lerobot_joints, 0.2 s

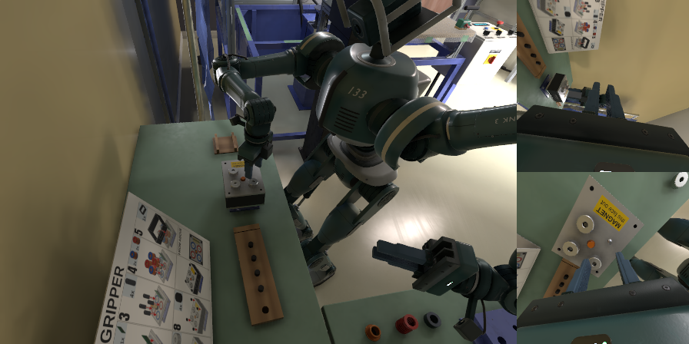R joints 87 13 -82 103 -93 100 145, 382 11 151, 2 -4 -100, -82 -57 1, 46. L joints 6 139 -68 120 -121 -83 118, 314 407 302, 74 -67 0, -1 -1 100, 13. Torso joints 359. Base. Camera 620 505 728, -31 -61 -73, -91 41 4
{"right_j1.pos": 86.7, "right_j2.pos": 12.6, "right_j3.pos": -82.0, "right_j4.pos": 102.5, "right_j5.pos": -92.7, "right_j6.pos": 100.2, "right_j7.pos": 144.6, "right_grip.pos": 42, "left_j1.pos": 5.9, "left_j2.pos": 139.1, "left_j3.pos": -68.4, "left_j4.pos": 120.3, "left_j5.pos": -120.9, "left_j6.pos": -83.2, "left_j7.pos": 117.9, "left_grip.pos": 12, "t1.pos": 359.0, "forward.pos": 0.0, "left.pos": 0.0, "turn_left.pos": 0.0}

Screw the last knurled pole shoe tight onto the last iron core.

{"right_j1.pos": 89.6, "right_j2.pos": 16.1, "right_j3.pos": -85.5, "right_j4.pos": 108.0, "right_j5.pos": -92.1, "right_j6.pos": 97.5, "right_j7.pos": 131.9, "right_grip.pos": 42, "left_j1.pos": 5.7, "left_j2.pos": 138.3, "left_j3.pos": -68.5, "left_j4.pos": 120.2, "left_j5.pos": -121.0, "left_j6.pos": -83.0, "left_j7.pos": 117.3, "left_grip.pos": 12, "t1.pos": 363.3, "forward.pos": 0.0, "left.pos": 0.0, "turn_left.pos": 0.0}
